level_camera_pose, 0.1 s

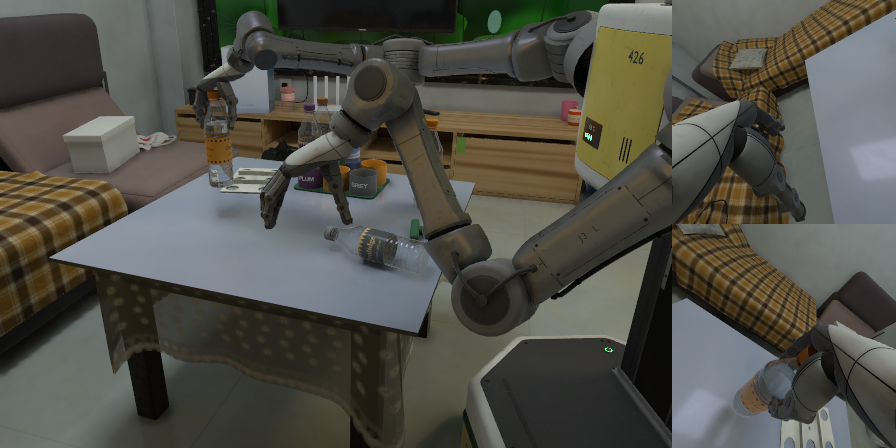R -284 292 1266, -1 100 0, -93 -1 37, 52, tips 13 18 134, 25 87 135, 7 87 135, -12 82 131. L -44 338 800, 0 100 0, 100 0 2, 104, tips 9 10 133, 25 -112 135, 7 -113 135, -11 -113 131. Base. Camera 1022, 0 40 92, 100 0 0
R429573566499600500407499537052t500500500i500500500m500500500r500500500 L489584450500600500600500502104t500500500i500500500m500500500r500500500 B500500500

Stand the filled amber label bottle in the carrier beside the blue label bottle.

R441571571500600500402500519037t500526494i499483497m500491498r500501500
